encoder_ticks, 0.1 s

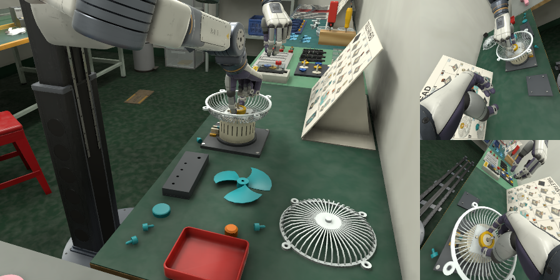R joints 85 35 -108 114 73 -36 6, 430 0 103, 1 0 -100, 21 98 0, 21, tips 13 21 124, 16 71 125, 6 44 63, -10 41 57, -21 41 52. L joints 37 69 -36 117 91 -66 -24, 460 260 191, 0 -1 -100, -50 87 -1, 24, tips 15 -27 124, 24 -66 126, 7 -67 125, -10 -41 66, -21 -39 60. Torso joints 728. Base. Camera 628 -820 459, -28 83 -48, 95 32 0
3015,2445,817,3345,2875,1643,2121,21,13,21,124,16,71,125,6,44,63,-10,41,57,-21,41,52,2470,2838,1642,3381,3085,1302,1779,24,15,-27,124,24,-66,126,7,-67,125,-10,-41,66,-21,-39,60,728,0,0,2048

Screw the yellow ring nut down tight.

2990,2451,836,3377,2729,1599,2322,6,17,37,121,17,56,122,6,45,63,-10,43,56,-21,41,52,2469,2838,1641,3381,3085,1303,1778,25,15,-27,124,24,-66,125,7,-67,125,-10,-41,65,-21,-39,60,729,0,0,2048
